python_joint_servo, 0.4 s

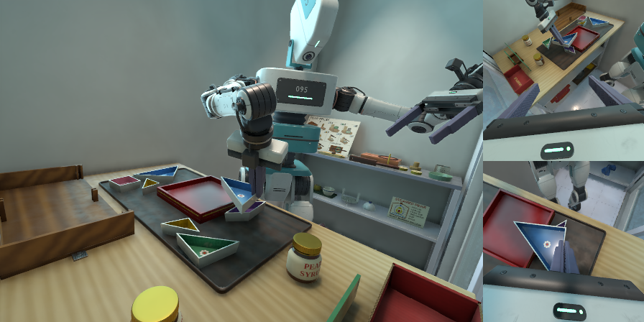R joints 76 20 -63 42 84 -115 55, 518 -210 99, -44 18 -88, 52 85 -9, 2. L joints 68 54 -42 88 -65 90 -53, 502 200 281, 6 -74 -67, -100 -6 -2, 128. Torso joints 356. Camera 1070 -329 321, -96 12 -25, 10 99 9
right.servo_j([1.321, 0.348, -1.101, 0.726, 1.472, -2.009, 0.966])
right.gripper.move(0.002)
left.servo_j([1.180, 0.942, -0.740, 1.529, -1.139, 1.567, -0.922])
left.gripper.move(0.128)
torso.move(0.356)

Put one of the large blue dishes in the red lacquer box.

right.servo_j([1.381, 0.338, -1.311, 0.744, 1.542, -2.010, 0.702])
right.gripper.move(0.000)
left.servo_j([1.177, 0.943, -0.740, 1.532, -1.140, 1.566, -0.923])
torso.move(0.357)
